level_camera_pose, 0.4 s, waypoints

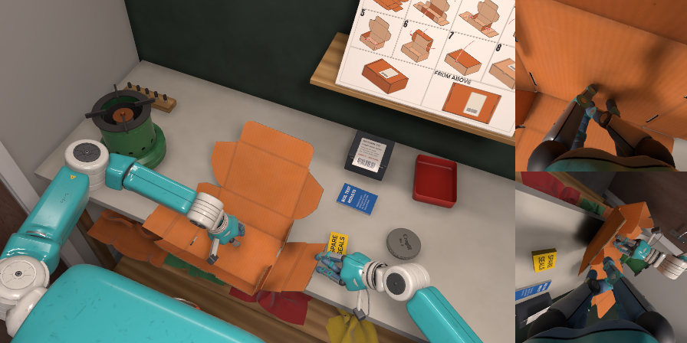R 171 947 440, -61 65 45, -49 -75 44, 0, tips 0 21 111, 13 0 130, 0 24 130, -18 0 131. L -53 1062 575, 27 94 19, -80 33 -50, 0, tips 0 -20 113, 16 0 130, 0 -23 129, -20 0 131. Base. Camera 1945, 1 80 60, 100 -1 0
R543737360439565545451425544000t500500500i500500500m500500500r500500500 L487766394527594519420533450000t500500500i500500500m500500500r500500500 B500500500

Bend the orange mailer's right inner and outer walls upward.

R531732370464582544456443569000t500502499i505500500m500498500 L492769391527595518421532448000t500497498i504500501m500504500r507500498
